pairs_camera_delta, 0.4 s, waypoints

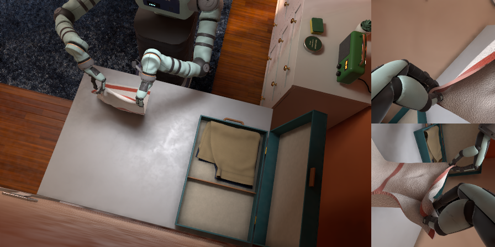R -390 -146 1322, -25 76 59, 93 35 -6, 0, tips 14 38 102, 18 49 106, 4 45 105. L -196 -91 1317, -13 54 83, 24 -80 55, 0, tips 13 -38 103, 18 -47 106, 3 -43 103. Base. Camera 1495, 7 -31 -95

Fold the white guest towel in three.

R: position x=+1 y=-6 z=+3 rotation rx=+0.0 ry=-0.1 rz=+0.0 thumb thumb_x=+2 thumb_y=+23 thumb_z=-13 index index_x=-1 index_y=-23 index_z=-11 middle middle_x=+0 middle_y=-9 middle_z=-5 | L: position x=+1 y=-5 z=+2 rotation rx=+0.5 ry=+0.1 rz=+0.0 thumb thumb_x=+3 thumb_y=-24 thumb_z=-14 index index_x=-2 index_y=+20 index_z=-11 middle middle_x=+1 middle_y=+6 middle_z=-3 | base forward=+5 left=-1 turn_left=+0.1
